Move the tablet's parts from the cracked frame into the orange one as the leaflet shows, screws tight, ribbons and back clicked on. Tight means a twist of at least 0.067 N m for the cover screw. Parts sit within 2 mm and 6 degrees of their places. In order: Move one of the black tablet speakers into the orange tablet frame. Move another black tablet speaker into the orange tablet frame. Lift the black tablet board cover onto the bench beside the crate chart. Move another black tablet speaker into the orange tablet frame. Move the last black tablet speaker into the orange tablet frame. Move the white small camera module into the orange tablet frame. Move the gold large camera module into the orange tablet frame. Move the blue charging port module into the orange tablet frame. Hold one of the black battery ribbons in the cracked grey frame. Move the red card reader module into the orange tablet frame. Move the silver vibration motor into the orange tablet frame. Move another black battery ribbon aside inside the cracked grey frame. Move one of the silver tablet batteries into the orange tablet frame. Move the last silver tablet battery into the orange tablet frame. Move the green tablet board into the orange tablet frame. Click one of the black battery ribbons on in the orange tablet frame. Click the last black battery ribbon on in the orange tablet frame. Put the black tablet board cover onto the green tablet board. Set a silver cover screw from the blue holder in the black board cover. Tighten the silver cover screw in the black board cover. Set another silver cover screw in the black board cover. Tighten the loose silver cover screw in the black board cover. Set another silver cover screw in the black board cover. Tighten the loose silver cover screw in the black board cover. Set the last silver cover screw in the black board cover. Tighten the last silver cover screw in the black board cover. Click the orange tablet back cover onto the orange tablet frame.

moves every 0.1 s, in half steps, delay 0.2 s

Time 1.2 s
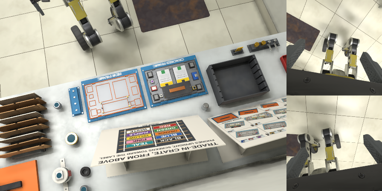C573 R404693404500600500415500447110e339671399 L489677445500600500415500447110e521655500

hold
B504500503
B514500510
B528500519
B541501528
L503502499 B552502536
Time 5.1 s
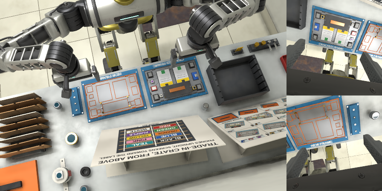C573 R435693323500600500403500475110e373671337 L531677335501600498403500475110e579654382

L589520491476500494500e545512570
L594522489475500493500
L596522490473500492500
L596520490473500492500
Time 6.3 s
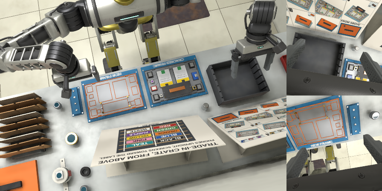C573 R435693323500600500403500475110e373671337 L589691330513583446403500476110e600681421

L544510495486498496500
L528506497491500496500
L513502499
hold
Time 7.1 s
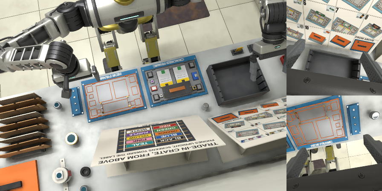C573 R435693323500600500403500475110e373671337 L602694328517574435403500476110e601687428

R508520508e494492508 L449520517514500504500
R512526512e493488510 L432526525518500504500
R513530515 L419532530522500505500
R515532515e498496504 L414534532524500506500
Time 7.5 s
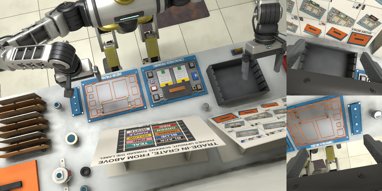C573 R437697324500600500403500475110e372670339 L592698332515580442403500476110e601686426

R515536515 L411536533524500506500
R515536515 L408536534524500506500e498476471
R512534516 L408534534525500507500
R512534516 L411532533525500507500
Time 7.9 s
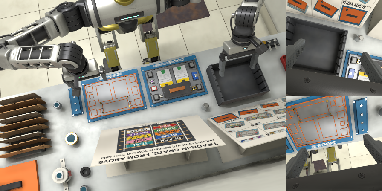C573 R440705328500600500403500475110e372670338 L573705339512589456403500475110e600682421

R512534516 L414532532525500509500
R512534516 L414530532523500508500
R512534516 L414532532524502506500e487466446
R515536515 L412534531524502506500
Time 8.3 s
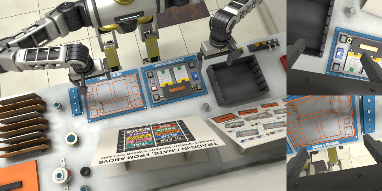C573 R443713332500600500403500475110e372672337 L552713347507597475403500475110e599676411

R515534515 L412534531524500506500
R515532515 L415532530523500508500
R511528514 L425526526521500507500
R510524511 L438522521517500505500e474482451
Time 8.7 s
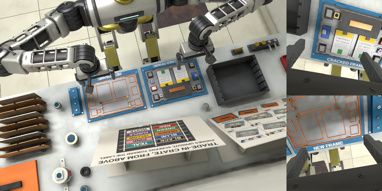C573 R446719335500600500403500475110e374673335 L535719353503599490403501475110e594670397

R508516508 L457516514511500505500
R505510504 L474508508507500503500
L489504506
R500502500
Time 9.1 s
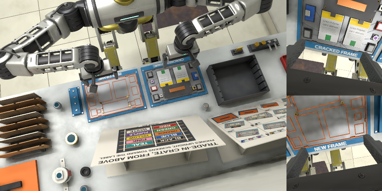C573 R448723336500600500403500475110e376675334 L526723356500600500403500475110e590667389

hold
hold
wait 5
R482502496500502500500e481500513 L512508503500500500460
R461506494 L524518506500500500460
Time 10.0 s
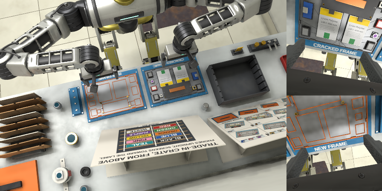C573 R448723336500600500403500475110e376675334 L525723356500600500403500475110e590667389

R437510490 L535530511500502500460
R421512485 L544538515500502500460
R415510484 L547542517500500500469
R417508485 L547540517
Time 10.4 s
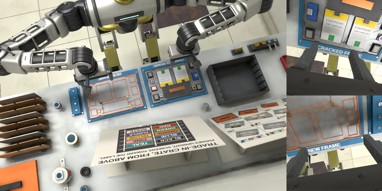C573 R438725335500600500403500476110e364680343 L531728358500600500403500476047e594673395

R421510487 L544536515
R429510488 L540532513
R446508489 L531526509
R462506492 L521518507
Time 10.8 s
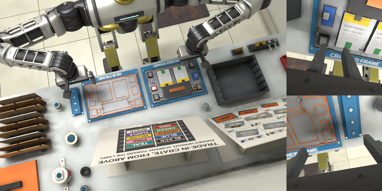C573 R420727332500600500403500476110e353687358 L541736361499600500403499476031e599680406

R480504496 L509508504
hold
L500500500
hold
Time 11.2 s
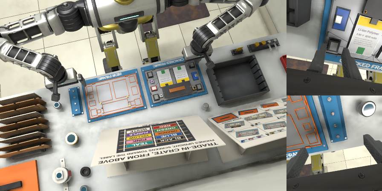C573 R413728330500600500403500476110e350689362 L544739363500600500403500476031e600682409

hold
L501508498
L503516499
L503522499500502500500
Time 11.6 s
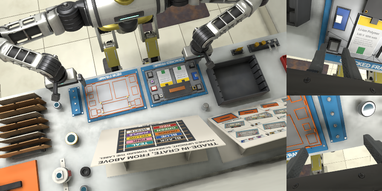C573 R413728330500600500403500476110e351689362 L544740363500600500403500476031e600682409

L502522501
L501520498
L501514498
L501506498
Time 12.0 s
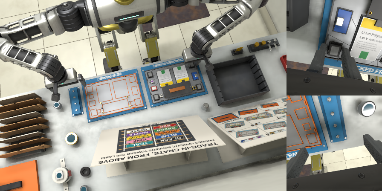C573 R413728330500600500403500476110e351689362 L545745363500600500403500477031e600684409

R500500500
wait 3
L500504500500500500488
hold
hold
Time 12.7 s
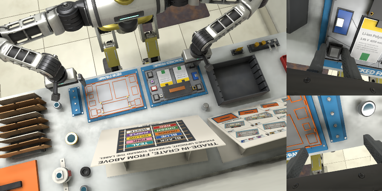C573 R413728330500600500403500476110e351689362 L545745362500600500403500477022e600684408

hold
hold
L503504499500500500496
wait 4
L502500501
L500494500
L496482498
L486472496e495478487
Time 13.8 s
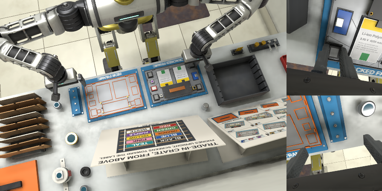C573 R413728330500600500403500476110e351689362 L545745362500600500403500477021e600684408

L466472492
L451478487
L439488484
L429496482
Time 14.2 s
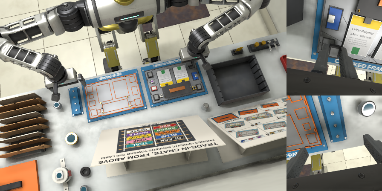C573 R413728330500600500403500476110e351689362 L538739361501600500403501477021e598679401

L419500480
L411500478e442470404
L405500478
L401498476
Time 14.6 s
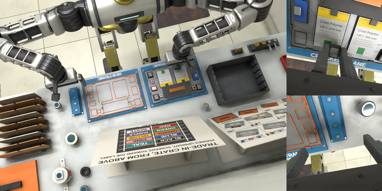C573 R413728330500600500403500476110e351689362 L522739356501600500403501477021e588673381

L400500478
L402502479e413484429
L407502478
L414502477
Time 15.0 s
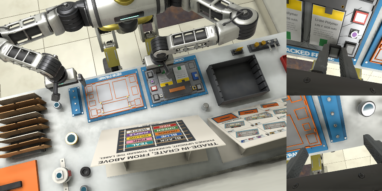C573 R413728330500600500403500476110e351689362 L500739352501600500403501477021e570669363

L424500479
L433500483
L445506486
L456514487
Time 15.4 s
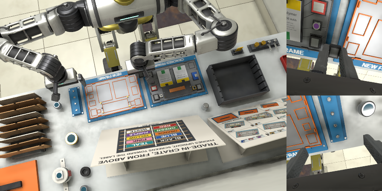C573 R413728330500600500403500476110e351689362 L483739347501600500403501477021e553669354

L474518491
L491518496
L498514499
L498510499
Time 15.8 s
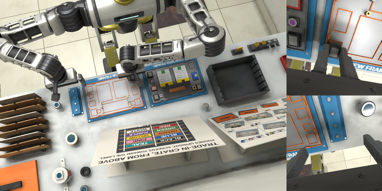C573 R413728330500600500403500476110e351689362 L477743346500600500403500477021e547671351

hold
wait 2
L500502500
L499506502
L499508502
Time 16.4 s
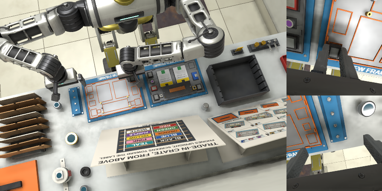C573 R413728330500600500403500476110e351689362 L477743345500600500403500477021e547672350

L500506500
L500504500
L500504500
hold
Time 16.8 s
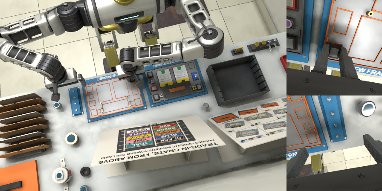C573 R413728330500600500403500476110e351689362 L477745346500600500403500477021e547672350

hold
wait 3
L500502500500498500514
L500502500500498500508
L503502499500500500500
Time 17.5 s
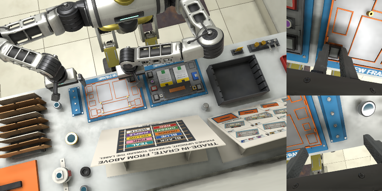C573 R413728330500600500403500476110e351689362 L477745346500600500403500477024e546672350

hold
L500502500
hold
hold
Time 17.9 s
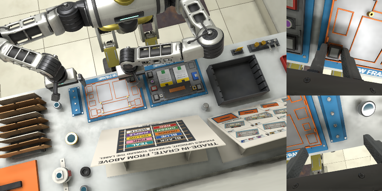C573 R413728330500600500403500476110e351689362 L477745346500600500403500476029e547672350

hold
L500496500e501492503
L500488500499500502505
L507474499
L516464498500500500500
L531462494500498500500
L541470492500492500500
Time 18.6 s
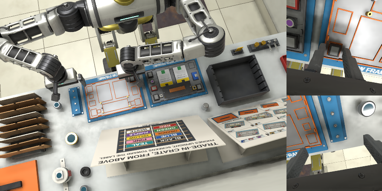C573 R413728330500600500403500476110e351689362 L478741345500600500403500476034e549670352

L548484491500482500500
L546494494500472500500
L545500496501468498500
L544500493501466498500
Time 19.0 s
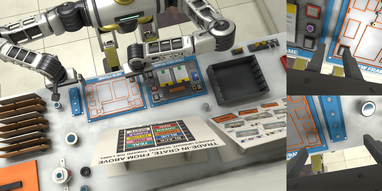C573 R413728330500600500403500476110e351689362 L487736344500600500406499467034e558668356

L546500494500466500500e537492525
L548500495500466500500
L548502495500468500500
L547504492500468500500
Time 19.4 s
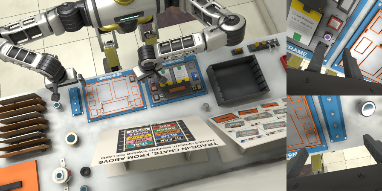C573 R413728330500600500403500476110e351689362 L497736343500600499417500445034e566667361

L548502491500468500500
L549500493500468500500
L549500493500466500500
L549500493501466498500
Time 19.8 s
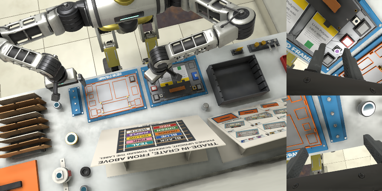C573 R413728330500600500403500476110e351689362 L507736341500600500433499426034e574668367

L549498493501468498500
L546498494500468500500e527496532
L545498496500468500500
L545498496500468500500
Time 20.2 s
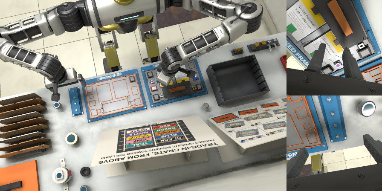C573 R413728330500600500403500476110e351689362 L519736340500600500456500410034e581668374

L546500494500466500500
L547500492500466500500
L546500494501468498500
L546500494501468498500
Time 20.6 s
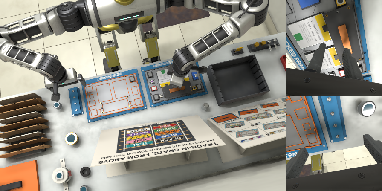C573 R413728330500600500403500476110e351689362 L527736339499600500476500403034e586669381

L544500493500468500500
L544500493500466500500
L542502494500466500500
L539502495498468499500
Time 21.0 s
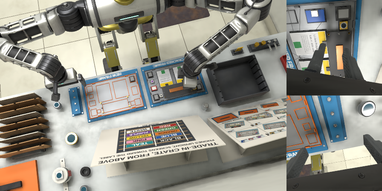C573 R413728330500600500403500476110e351689362 L537736337500600500500500400034e590671386

L537502496498476499500
L536504498500482500500e509500519
L532514497
L526520496
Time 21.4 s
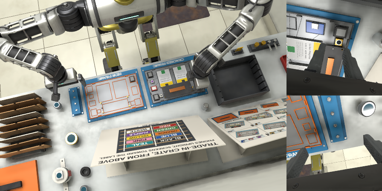C573 R413728330500600500403500476110e351689362 L545736336500600500521500402034e593672391

L519518497
L514512498
hold
hold
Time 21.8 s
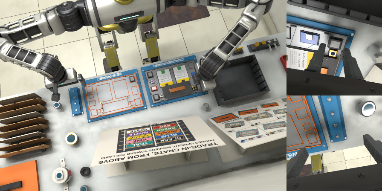C573 R413728330500600500403500476110e351688362 L551740336500600500524500403034e594674393

L500500500
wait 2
L499506502
L499510502
L500516500
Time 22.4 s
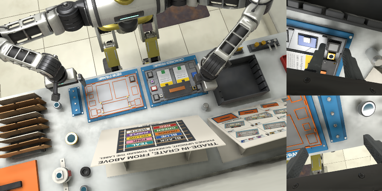C573 R413728330500600500403500476110e351688362 L551741336500600500524500403034e594674393

L500518500
L500516500
L500510500
L500506500
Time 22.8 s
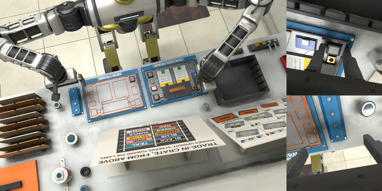C573 R413728330500600500403500476110e351688362 L551744336500600500524500403034e594676393

hold
hold
hold
L500500500500500500488
hold
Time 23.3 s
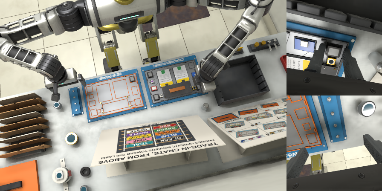C573 R413728330500600500403500476110e351688362 L551745336500600500524500403034e594676392

hold
hold
L501500498500500500496
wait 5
L499496497
L499488497
L495478498
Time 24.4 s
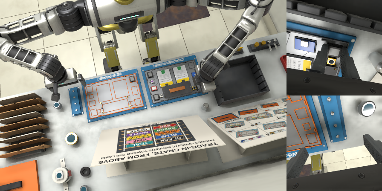C573 R413728330500600500403500476110e351688362 L551745336500600500524500403025e594676392

L486472496
L469474491
L451478487
L438488486
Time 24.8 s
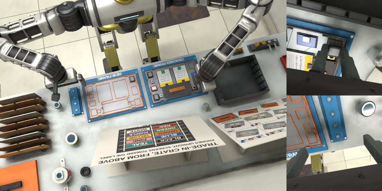C573 R413728330500600500403500476110e351688362 L549740335500600500524500403025e593674390

L430496484e464478449
L420500482
L411500478
L405500478
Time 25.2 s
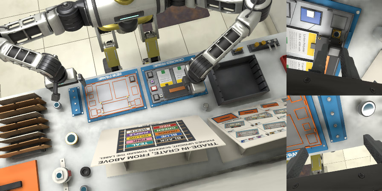C573 R413728330500600500403500476110e351689362 L535738332500600500524500403025e585669379

L401498476
L399498475e425488438
L401500476
L406498476
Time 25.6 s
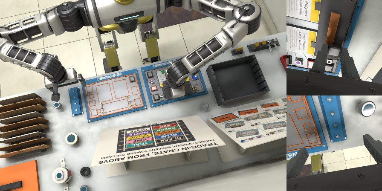C573 R413728330500600500403500476110e351689362 L515738327500600500524500403025e571667365

L411500478
L423502481
L435506484
L445512486
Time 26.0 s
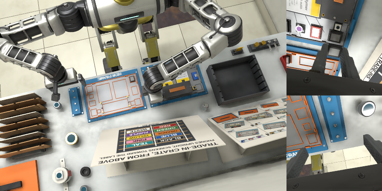C573 R413728330500600500403500476110e351689362 L495738322500600500524500403025e555667355

L455518489
L472520494
L488518497
L498514499
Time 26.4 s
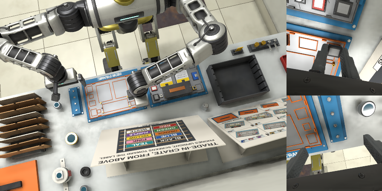C573 R413728330500600500403500476110e351689362 L484740319500600500524500403025e546670351

L500510500
hold
hold
hold
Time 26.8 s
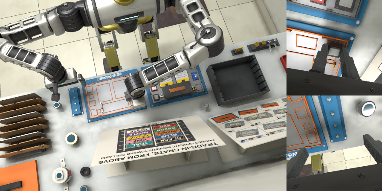C573 R413728330500600500403500476110e351689362 L483743319500600500524500403025e546671350

L502502501
L502504501
L502506501
L499508502
L500506500
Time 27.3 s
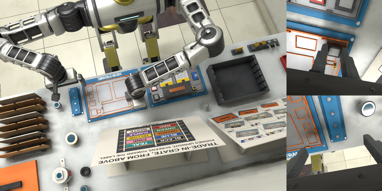C573 R413728330500600500403500476110e351689362 L483744319500600500524500403025e546671350

L500504500
hold
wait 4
L500502500501498498515
L500502500501498498507
